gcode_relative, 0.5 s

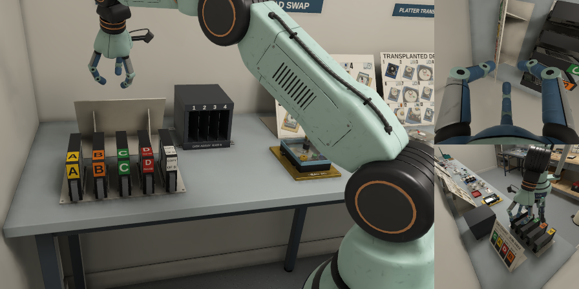R 640 -324 252, 20 -30 -93, -22 91 -34, 45, tips 0 -31 147, 27 15 147, -27 16 147. Camera 111 519 560, 24 -86 -45, -95 -30 7

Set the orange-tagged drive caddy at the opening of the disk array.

G91 G1 X-6.9 Y41.1 Z2.1 A4.7 B-4.6 C-18.8 S45.2
